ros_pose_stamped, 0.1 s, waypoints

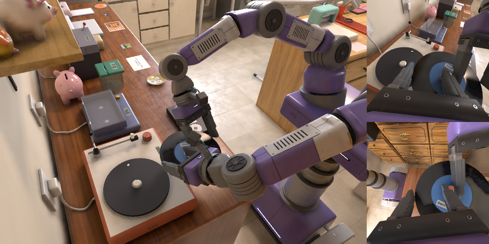R 567 -92 169, -18 57 -80, 96 28 -1, 66. L 668 -64 171, 23 -80 -55, -96 -27 -1, 66. Camera 859 302 706, -35 -63 -69, -89 46 3
right_pose: {position: {x: 0.5671, y: -0.0917, z: 0.1695}, orientation: {x: -0.571, y: -0.757, z: -0.185, w: 0.258}}
right_gripper: {position: 0.0665}
left_pose: {position: {x: 0.6681, y: -0.0643, z: 0.1710}, orientation: {x: 0.699, y: -0.534, z: 0.382, w: 0.283}}
left_gripper: {position: 0.0665}

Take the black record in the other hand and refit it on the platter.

right_pose: {position: {x: 0.5669, y: -0.0918, z: 0.1696}, orientation: {x: -0.576, y: -0.753, z: -0.185, w: 0.259}}
right_gripper: {position: 0.0735}
left_pose: {position: {x: 0.6676, y: -0.0640, z: 0.1715}, orientation: {x: 0.701, y: -0.531, z: 0.379, w: 0.288}}
left_gripper: {position: 0.0648}
